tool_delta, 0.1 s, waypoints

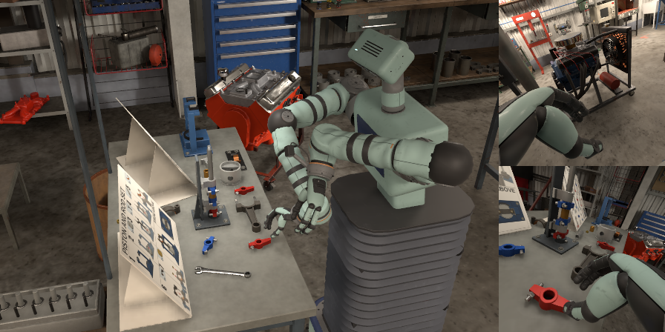R 49 1023 1249, -51 86 -10, -34 -9 94, 28, tips 13 19 105, 20 59 105, 6 60 105. L 99 738 929, -47 88 -9, -21 -1 98, 38, tips 13 -14 105, 20 -65 105, 5 -64 106. Base. Camera 1074, -1 53 85, 100 2 0

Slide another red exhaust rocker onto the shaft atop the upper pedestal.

R504500510500499501503t500498500i500501500m500502500 L500500500501500500501i500501500 B500500500
